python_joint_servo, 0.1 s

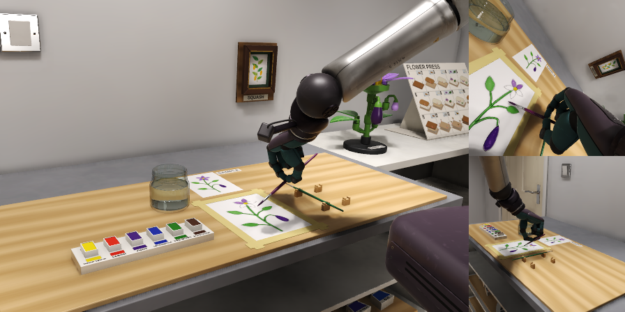R joints 19 51 63 118 69 -56 -95, 497 182 57, 11 -26 -96, 94 33 1, 0, tips 17 37 106, 19 53 109, 7 44 65, -10 42 58, -21 40 53. Torso joints 696. Base. Camera -306 469 359, 94 -20 -28, -19 -98 4
arm.servo_j([0.338, 0.891, 1.097, 2.058, 1.199, -0.978, -1.662])
arm.gripper.move(0.000)
arm.move_thumb(0.017, 0.037, 0.106)
arm.move_index(0.019, 0.053, 0.109)
arm.move_middle(0.007, 0.044, 0.065)
arm.move_ring(-0.010, 0.042, 0.058)
arm.move_little(-0.021, 0.040, 0.053)
torso.move(0.696)
base.move(0.000, 0.000, 0.000)

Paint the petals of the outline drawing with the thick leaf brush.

arm.servo_j([0.275, 0.938, 1.072, 1.955, 1.212, -0.981, -1.710])
arm.gripper.move(0.001)
arm.move_thumb(0.018, 0.040, 0.105)
arm.move_index(0.020, 0.049, 0.106)
arm.move_middle(0.006, 0.044, 0.065)
arm.move_ring(-0.011, 0.043, 0.057)
arm.move_little(-0.020, 0.040, 0.054)
torso.move(0.697)
